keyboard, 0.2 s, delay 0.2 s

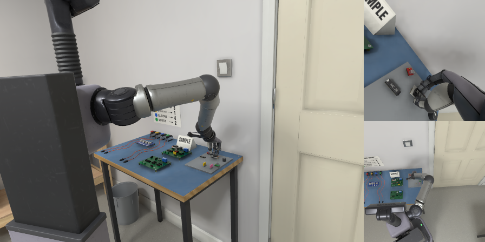R 131 466 1066, 0 100 0, 66 0 75, 15, tips 12 24 104, 20 50 106, 5 53 106, -9 35 49. Base. Camera 495, -2 25 97, 100 7 0

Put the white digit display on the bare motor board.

> a2 r14 w1 e1 x14
